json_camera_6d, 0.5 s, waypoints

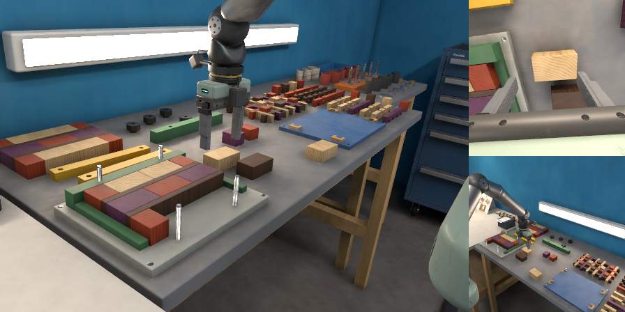R -27 -37 825, -8 92 38, 64 -24 73, 85. Base. Camera 351, 7 -92 -38
{"arm": {"position": [-0.027, -0.037, 0.825], "rotation": [-0.764, -0.296, 0.573, 0.641, -0.244, 0.728], "gripper": 0.085}, "base": [0.000, 0.000, 0.000]}

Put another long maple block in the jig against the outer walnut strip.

{"arm": {"position": [-0.023, -0.037, 0.840], "rotation": [-0.763, -0.297, 0.574, 0.642, -0.245, 0.726], "gripper": 0.085}, "base": [0.000, 0.000, 0.000]}
